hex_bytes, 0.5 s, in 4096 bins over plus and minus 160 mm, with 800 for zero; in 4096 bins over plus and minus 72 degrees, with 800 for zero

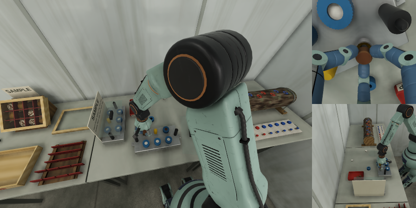R -70 622 315, 0 100 -1, -64 1 77, 19, tips 0 -18 146, 15 9 146, -15 9 146. Base. Camera 1519, 0 75 66, 100 0 0

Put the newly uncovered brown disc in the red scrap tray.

80880264B800800800F80800800800800800800800800800800800800
